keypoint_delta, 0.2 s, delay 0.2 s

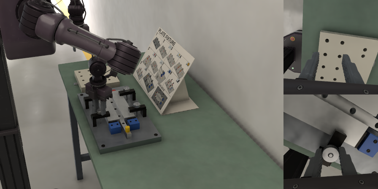R -177 871 1356, 0 100 -1, 79 0 -61, 29. L -327 797 1844, 0 100 0, 92 0 38, 42. Base. Camera 963, 0 50 86, 100 0 0

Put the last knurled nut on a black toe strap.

R499499500490501511513501492 L500500500500500501500500501 B500500500
